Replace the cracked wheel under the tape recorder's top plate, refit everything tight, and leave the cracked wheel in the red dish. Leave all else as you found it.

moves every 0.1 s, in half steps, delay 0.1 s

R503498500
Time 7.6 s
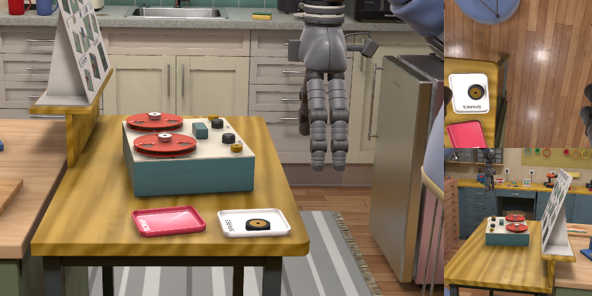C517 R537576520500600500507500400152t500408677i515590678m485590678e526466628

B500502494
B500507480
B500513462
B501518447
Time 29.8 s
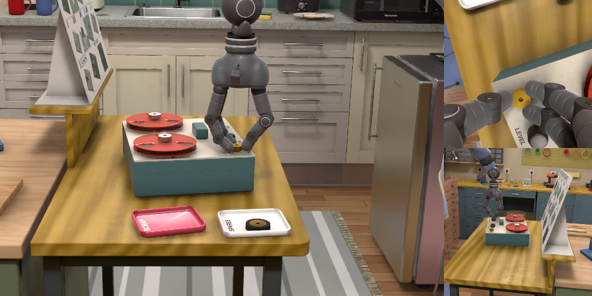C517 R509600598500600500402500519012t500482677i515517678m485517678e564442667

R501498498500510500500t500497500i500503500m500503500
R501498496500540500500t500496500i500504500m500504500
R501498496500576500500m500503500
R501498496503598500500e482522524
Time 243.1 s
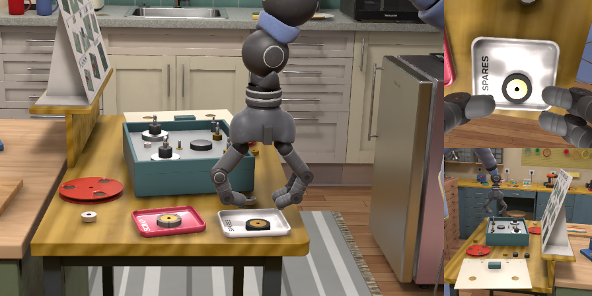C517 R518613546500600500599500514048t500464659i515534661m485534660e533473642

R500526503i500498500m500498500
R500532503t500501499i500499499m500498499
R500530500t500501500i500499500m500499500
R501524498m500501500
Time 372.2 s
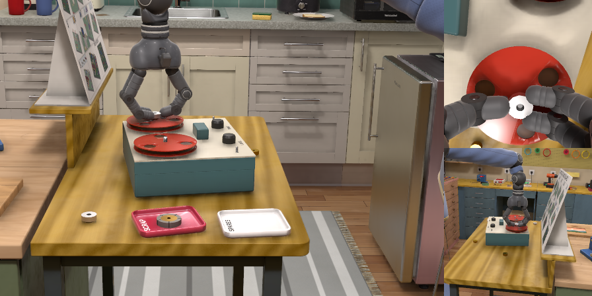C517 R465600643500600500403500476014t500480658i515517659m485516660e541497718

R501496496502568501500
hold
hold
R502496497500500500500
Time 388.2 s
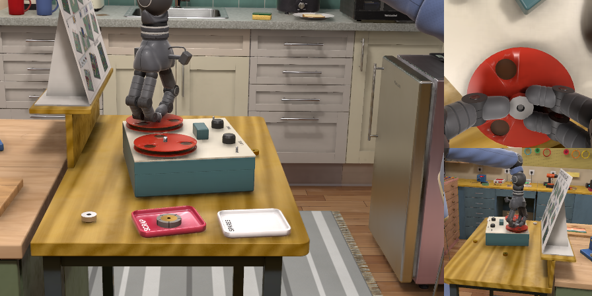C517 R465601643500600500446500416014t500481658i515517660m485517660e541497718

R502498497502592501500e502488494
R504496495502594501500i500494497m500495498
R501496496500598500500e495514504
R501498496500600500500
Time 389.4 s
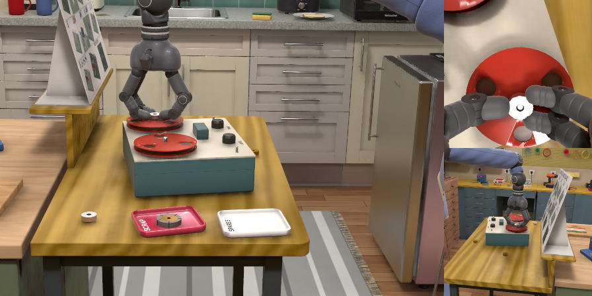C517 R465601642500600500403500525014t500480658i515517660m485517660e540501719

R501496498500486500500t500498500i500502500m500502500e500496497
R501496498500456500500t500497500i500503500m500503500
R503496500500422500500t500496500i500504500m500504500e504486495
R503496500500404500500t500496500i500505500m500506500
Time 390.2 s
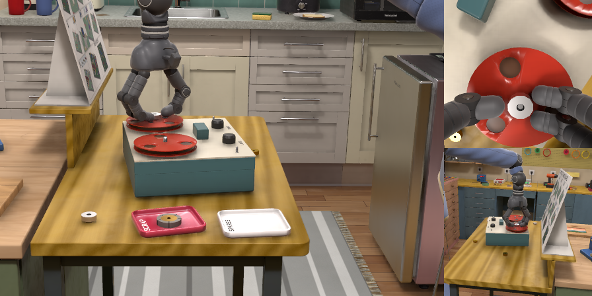C517 R465601643500600500424500435028t500474658i515524660m485525660e542493716

R501496498500402500500e505476486
R498496499500400500500
R498496499500400500500
R500498497500398500500e505476484
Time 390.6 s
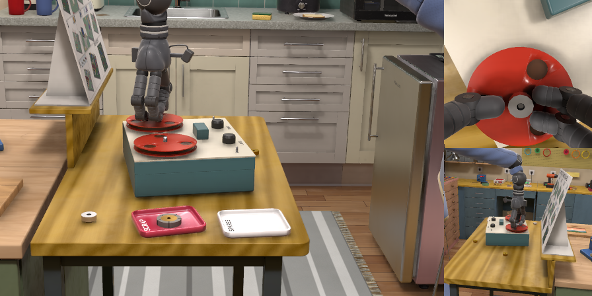C517 R464601643500600500486500401028t500474658i515524660m485524660e544488714

R500498497500396500500
R500496497500396500500e506472479
R500496497500396500500
R501496496499396502500e506472479
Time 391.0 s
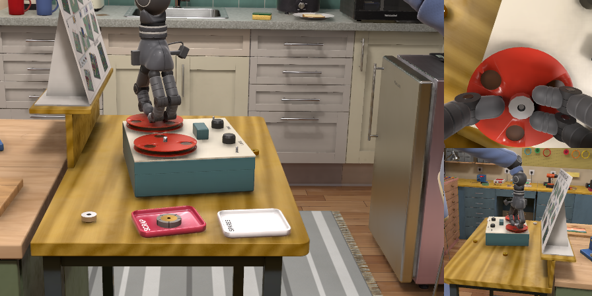C517 R464601643501600500557500418027t500474658i515524660m485524660e545482710

R501498496499396502500
R501496496500396500500
R501498496500396500500e505474471
R499496494500398500500
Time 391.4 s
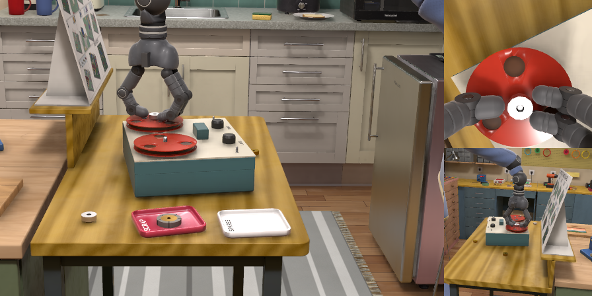C517 R464601642500600500598500480027t500474658i515524660m485524660e547475705

R502496494500398500500
R504496495499394502500e508470470
R504498498499392502500
R504496498500392500500
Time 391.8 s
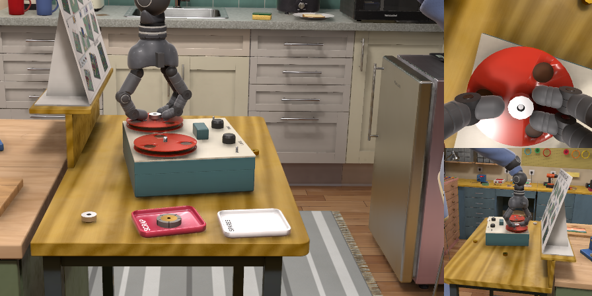C517 R463601642500600500585500553027t500474658i515524660m485524660e549468699

R504498495500392500500e506472462
R504496495500392500500
R505496496500392500500
R504496498499392502500
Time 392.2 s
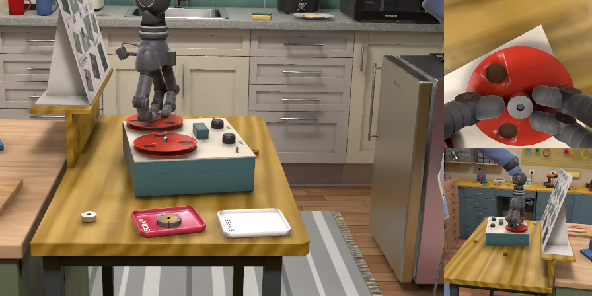C517 R464601641500600500523500597027t500474658i515524660m485524660e552461691

R504498498499396502500e508476460
R503498500500400500500e504484468
R504498498500402500500e498496486
R503500500500406500500e496506502
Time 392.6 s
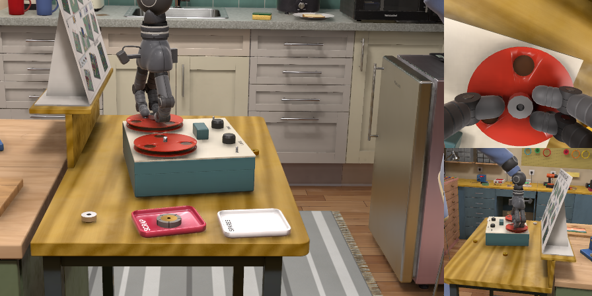C517 R464601642500600500450500587027t500474658i515524660m485524660e555455683

R503498500500436500500
hold
R502498497500496500500
hold
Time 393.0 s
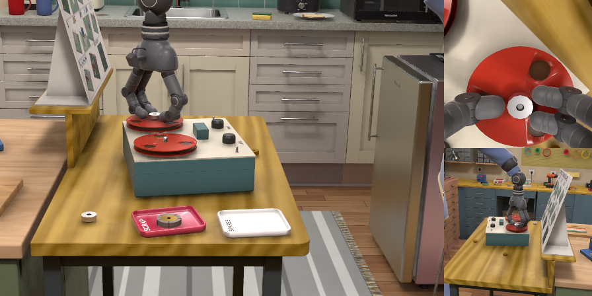C517 R465601642500600500422500563027t500474658i515524660m485524660e555455683

Rt500503500i500497500m500497500
R501498498500504500500t500505500i500495500m500495500e490514513
R501498498500506500500m500495500e489518521
R501498498500506500500t500504500i500495500m500495500e489520524
R502498497500506500500t500498500i500495500m500501500e489522521
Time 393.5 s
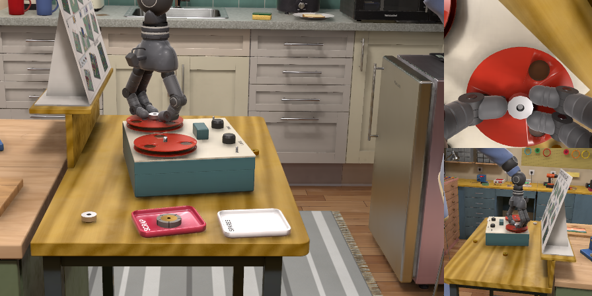C517 R465601642500600500423500564020t500478658i515520660m485520660e554456685

R502498497500508500500t500500499i500499499m500499499e489522521
R502498497500512500500t500503498i500497498m500496498e485526526
R501498496500544500500t500508496i500495497m500493497e471562564
R499498494500582500500t500506498m500495498e458608601
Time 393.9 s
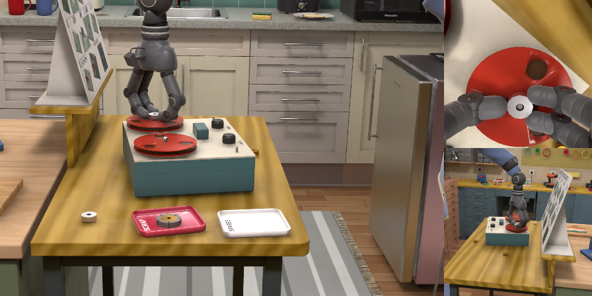C517 R465601642500600500428500569019t500478658i515519660m485519660e553460690

R500498497500604500500t500504498m500494498e459612592
R498498499501608498500t500505498i500494497m500493497
R498498496503606500500t500506497
R499498494503606500500t500508497i500494498m500493498
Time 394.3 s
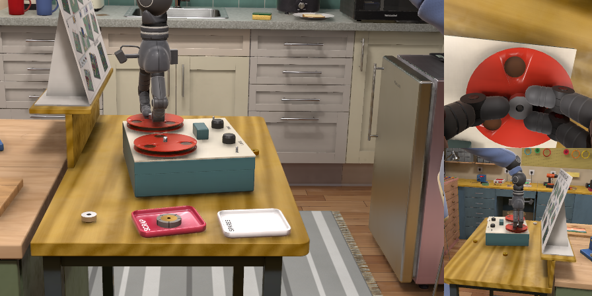C517 R464601642500600499485501599015t500480657i515516659m485517659e547478707

R500498497500600500500
R498498499500594500500m500492497e491518508
R498498499500590500500
R500498497502596501500
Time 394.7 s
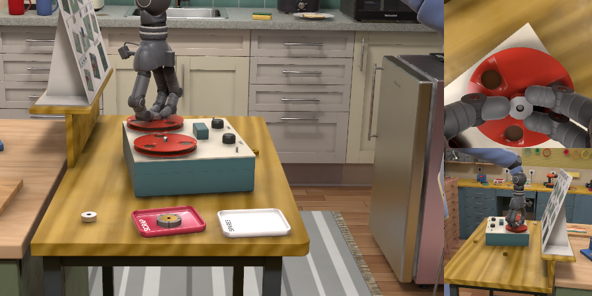C517 R464601642500600499555500584014t500480657i515516659m485517660e545484711

R500498500500598500500e490530513
R500498500500586500500
R501498498500572500500e495504496
R502496497500498500500e497504500
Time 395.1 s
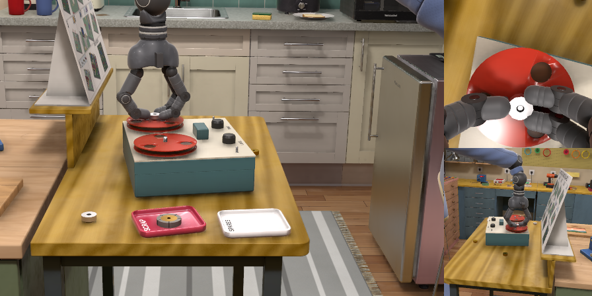C517 R463601642500600500595500532014t500480657i515515659m485518660e544488713

hold
hold
hold
hold
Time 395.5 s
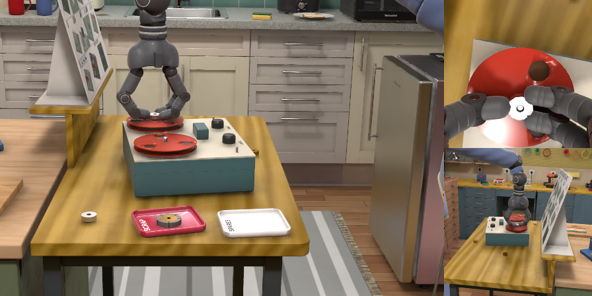C517 R463601642500600499595500533014t500480658i515516659m485517660e544488713

R500498497502514501500
R500498497502526501500
R500498497502522501500
hold
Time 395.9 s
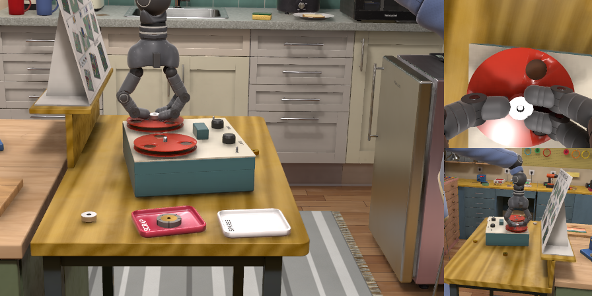C517 R463601642500600500598500522014t500480658i515515659m485518660e543489713

hold
R501496496t500505498i500496498m500493497e499494492
Rt500502499i500499499m500497499e501486488
R501494496t500499500i500501500m500501500e503482487
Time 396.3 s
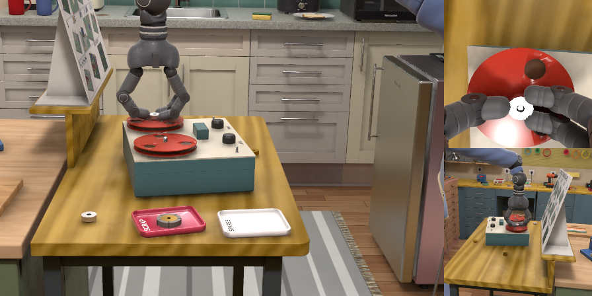C517 R463601642500600500598500520014t500480658i515516659m485518660e544488713

R501488496t500498500i500502500m500502500e504482488
R501470496500498500500t500497500i500503500m500503500e507478488
R500452487500492500500t500496500i500504500m500503500e506474482
R493454454500478500500t500491500i500511499m500509499e490476457
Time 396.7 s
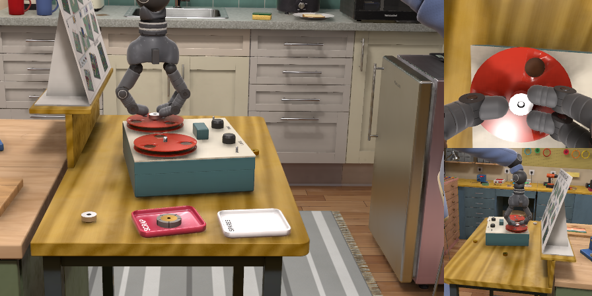C517 R463597642500600500598500521020t500478658i515519660m485521661e545483711

R483472417501466498500e469486428
R476490393501462498500t500495501i500507500e460492411
R474496389500462500500m500502500e459496408
R476498391499462502500e464496409
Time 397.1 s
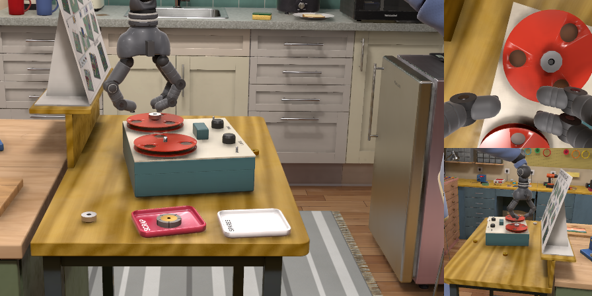C517 R459593625500600500590500544037t500470658i515529660m485529660e541479698

R477496392499460502500e465500408
R478496390499460502500
R477498389499460502500e465514408
R476498391499462502500e466518406
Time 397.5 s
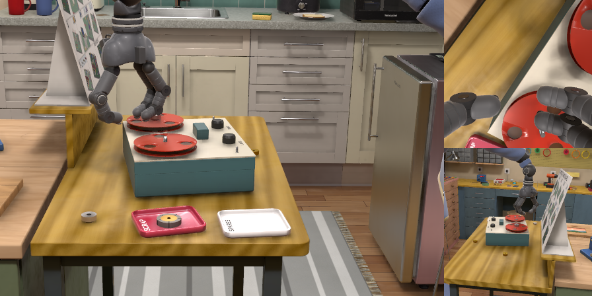C517 R454592602500600500574500567037t500470659i515529660m485529660e534477678

R476500391500462500500e471518400
R476498391500462500500e479512393
R477496389500460503500
R476496391500460503500
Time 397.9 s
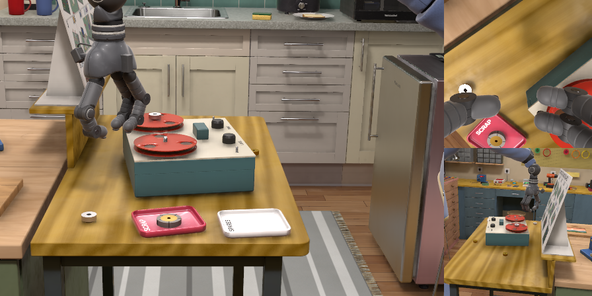C517 R449593579501600500552499585037t500470659i515529660m485529660e529480656

R477504392499462502500
R479528403499462502500
R482556421499462502500
R491578453499462502500
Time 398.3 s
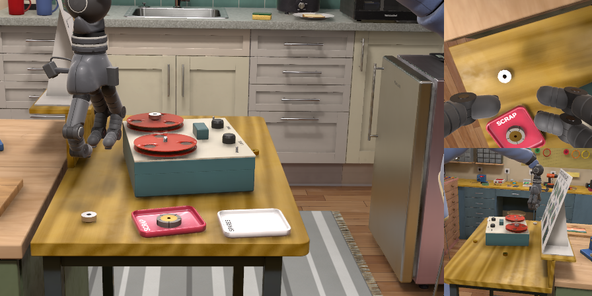C517 R444596558500600500525499597037t500470659i515529660m485529660e527483633

R497588480499462502500
R502574497499466502500e476546505
R504554501499474502500e477544513
R502524501499486502500e486530512
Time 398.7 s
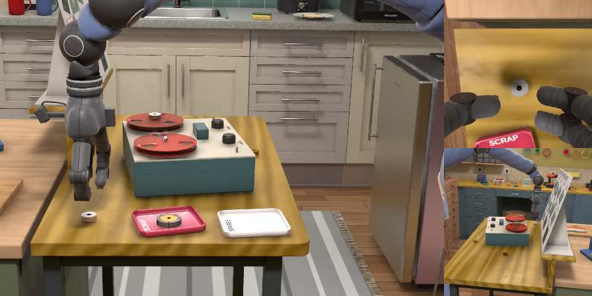C517 R443613553500600500500500600037t500470659i515529660m485529660e524492626

R502508501
hold
R503496500
hold
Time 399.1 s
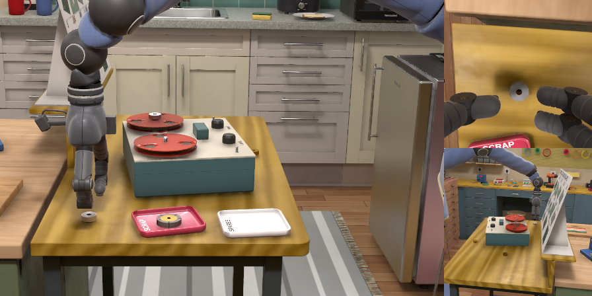C517 R443615554500600500496500600037t500470659i515529660m485529660e522495628

hold
R502498501
hold
R502496501
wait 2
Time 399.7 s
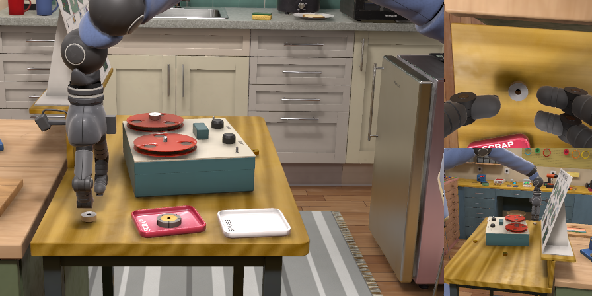C517 R443615554500600500496500600037t500470659i515529660m485529660e522495628

R503498500
R503506500t500502499
R502522497t500504499i500498500m500498500
R501534496t500503500i500497500m500497500
R500538497t500502500i500499500m500499500
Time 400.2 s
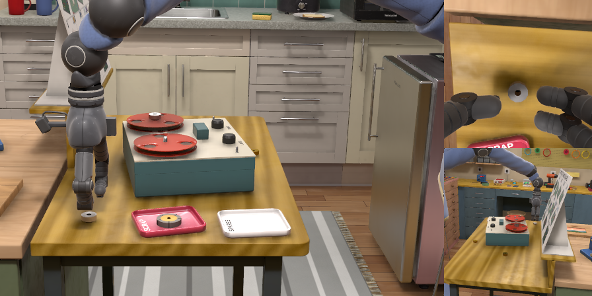C517 R443617554500600500496500600035t500471658i515529660m485529660e521496628

R501532498t500505498i500496498m500496498
R503524500t500499500i500499500m500499500e488528503
R503512500t500502499i500496499m500496499e488526506
Rt500499501i500500501m500500501
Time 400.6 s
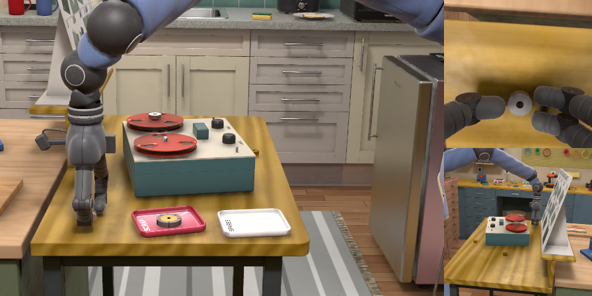C517 R443624554500600500496500600028t500475657i515525659m485526659e519500628

R503498500t500504499i500497499m500497499
Rt500499501i500501501m500501501
hold
Rt500503501i500496501m500496501
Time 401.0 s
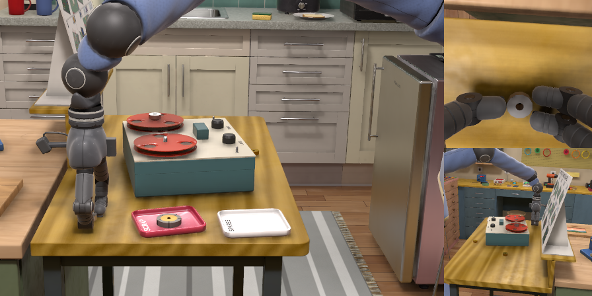C517 R443625554500600500496500600026t500476658i515524659m485524659e519502629

hold
hold
Rt500503500i500495500m500495500
Rt500503500i500495500m500495500
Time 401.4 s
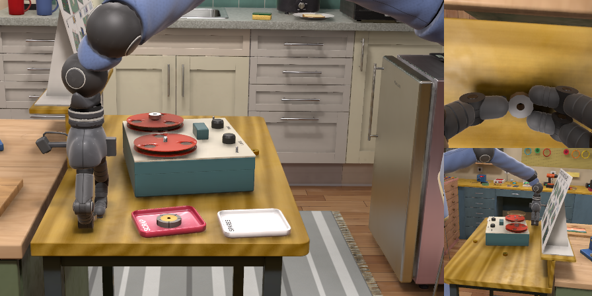C517 R443625554500600500496500600019t500479658i515521660m485520660e519502629

Rt500498500i500501500m500495500
Rt500499500i500499500m500500499
Rt500502499i500498499m500500499
Rt500504498i500496498m500499499
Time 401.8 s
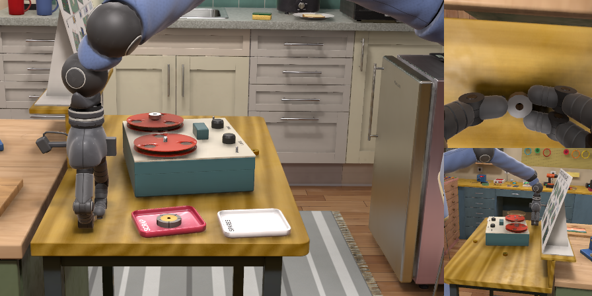C517 R443625554500600500496500600018t500478659i515519660m485517660e519502629

Ri500497499
Ri500497499
Rt500503499m500498499
hold
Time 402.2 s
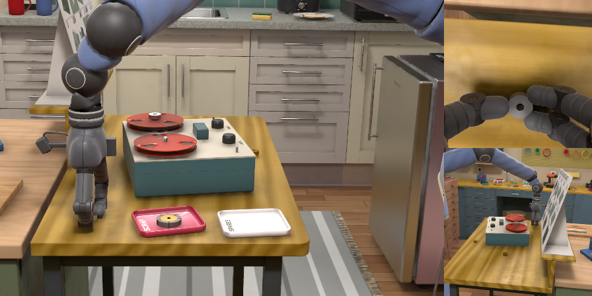C517 R443625554500600500496500600016t500479658i515519660m485517660e519502629

Ri500496499
Rt500503499
R501486498t500505498i500495498m500496499
R501464498500498500500
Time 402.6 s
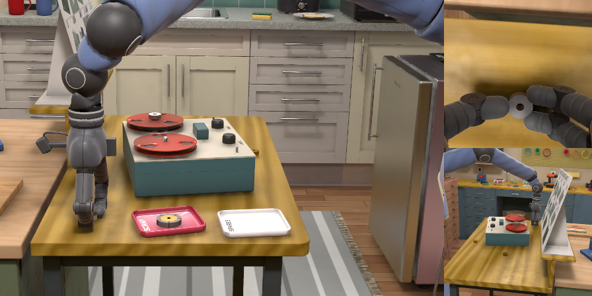C517 R443625554500600500496500600016t500480658i515518660m485517659e519502629

R503436500500490500500t500506497i500494497m500495498
R503410500500478500500
R502396501500470500500
R502390501500466500500i500494497
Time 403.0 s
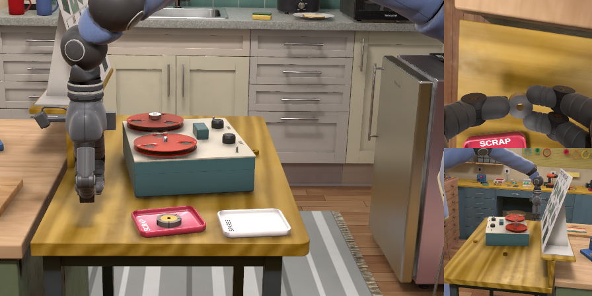C517 R443611554499600500485500599015t500480658i515518660m485516659e522494628

R506392505500464500500t500507497i500493497m500495498
R513396515501464498500
R528414539501466498500
R544444564500466500500
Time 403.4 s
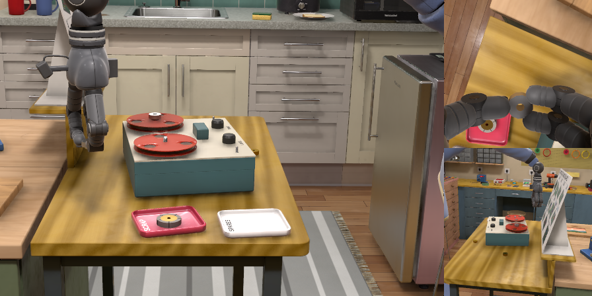C517 R444589556499600500461500592014t500480658i515518660m485516659e531479627

R558472582498466499500
R562488590500466497500
R563496589501466498500
R564498587501466498500
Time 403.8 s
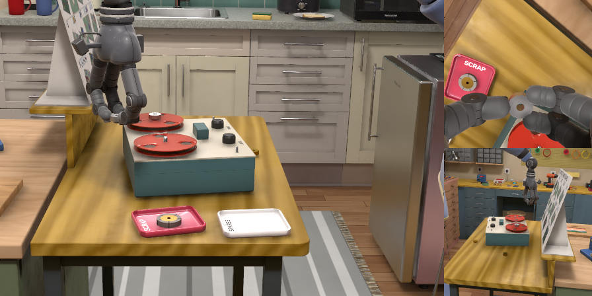C517 R456584573499600500439500579014t500480658i515518660m485516659e538466644

R564498584500466497500
R558498579500464497500
R550500569501464498500
R541500554501466498500
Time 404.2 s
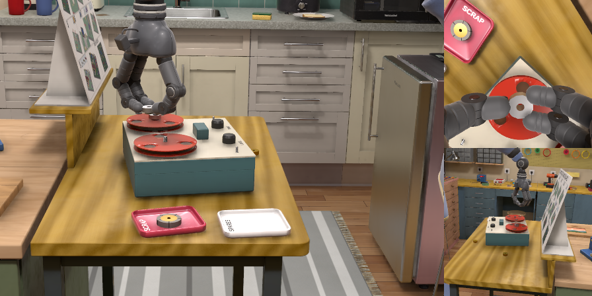C517 R468584591500600499421500561014t500480658i515518660m485516659e546458662

R531500539501472498500
R521502526501480498500
R512504514501488498500
R505500504
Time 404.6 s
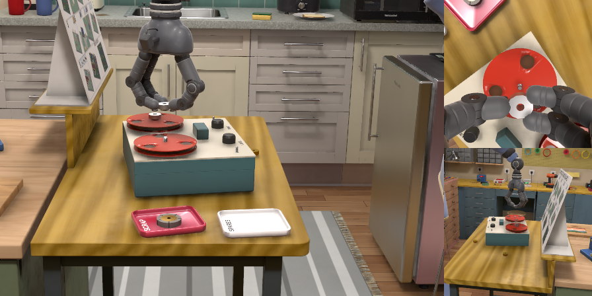C517 R474585599500600500411500545014t500480658i515518660m485516659e552453669

hold
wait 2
R502498497
R502498494
hold
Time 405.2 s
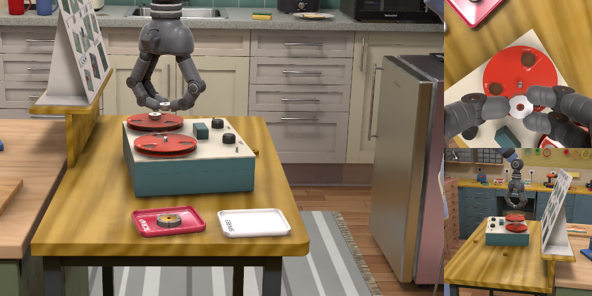C517 R474585599500600500410500545014t500480658i515518660m485516659e552453669

hold
hold
R501516498
R502536501
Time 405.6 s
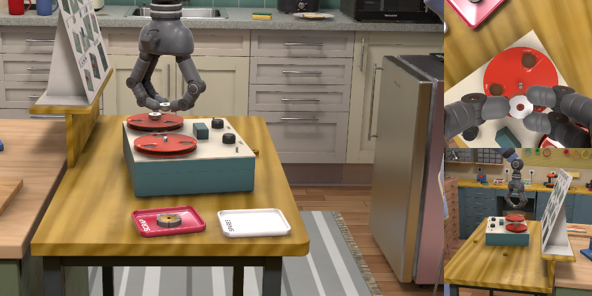C517 R474585599500600500410500545014t500480658i515518660m485516659e552453669

R502546501
R501544498499500502500
R502534497
R503522500
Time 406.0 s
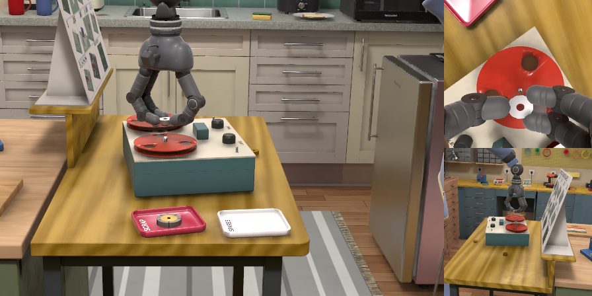C517 R474594599500600500410500544014t500480658i515518660m485516659e548457670

R501508498
hold
hold
hold
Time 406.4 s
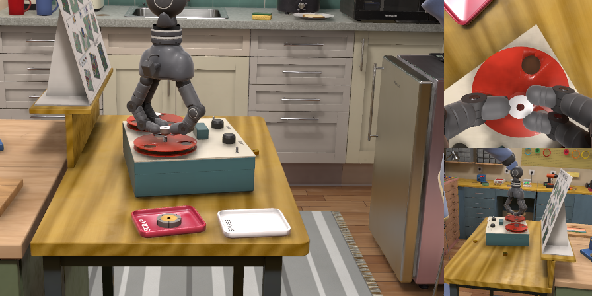C517 R474597599500600499410500545014t500480658i515518660m485516659e547459671

R501500498
R501506498
R502508497
R502508497
R502506497
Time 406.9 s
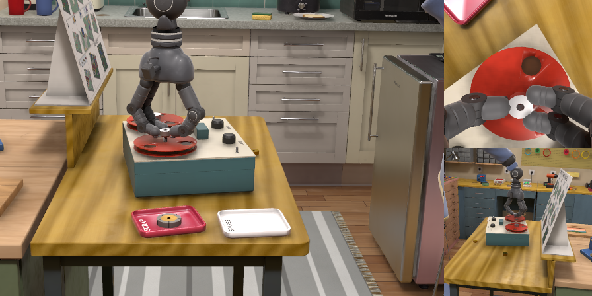C517 R474598599500600499410500545014t500480658i515518660m485516659e546460671

R502508497
R502508497t500504498i500495498m500496499
R501508498
R502504497
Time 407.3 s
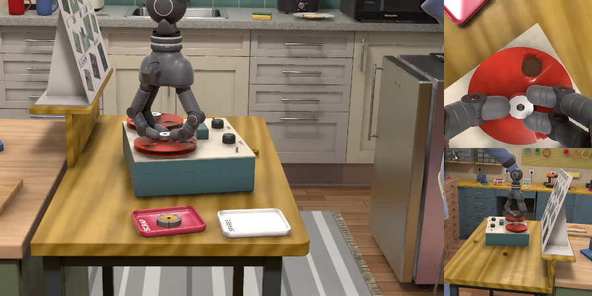C517 R474600599500600499411500545014t500480658i515518660m485517660e545461671

R502498497t500505498m500496498
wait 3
R502498497
R502498497500512500500t500506497i500494498m500495498
R501498496500552500500t500507496i500493497m500494497
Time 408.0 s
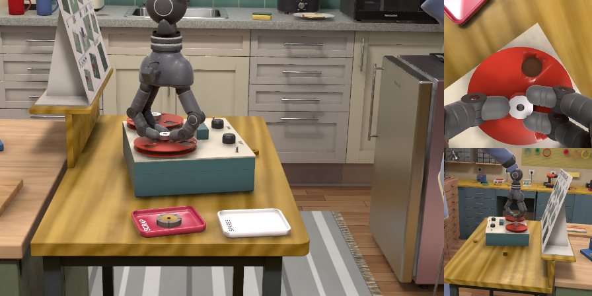C517 R474600599500600499411500545014t500480658i515518660m485516659e545461671

R500498497500588500500t500507497
R498498496502604501500
R498498496502606501500m500494498
R498498496500606500500e477536520
